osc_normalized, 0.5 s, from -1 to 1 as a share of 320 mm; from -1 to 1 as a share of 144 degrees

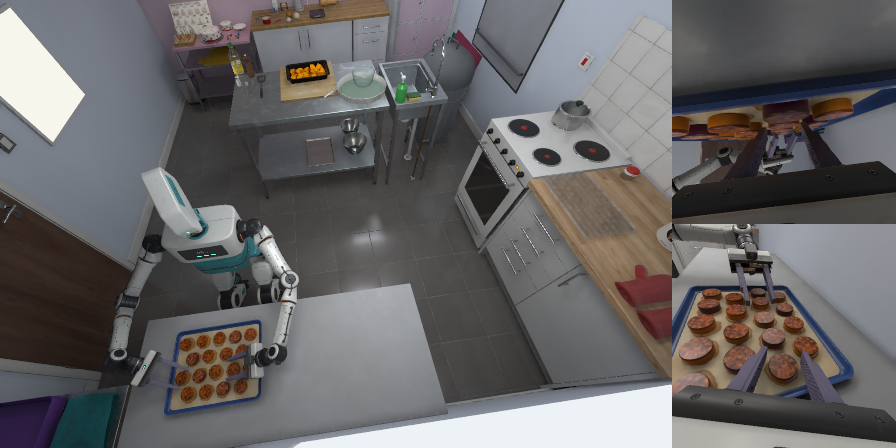R 631 -119 833, 33 77 -54, 92 -39 0, 62. L 627 88 833, 5 -90 -44, 100 5 0, 62. Base. Camera 832 592 2138, -55 3 -83, 14 99 -5

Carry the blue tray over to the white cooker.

[-0.100, 0.083, 0.260, -0.080, 0.099, -0.037, 0.04, -0.115, 0.116, 0.112, 0.123, -0.148, -0.134, 0.03, 0.000, 0.000, 0.000]
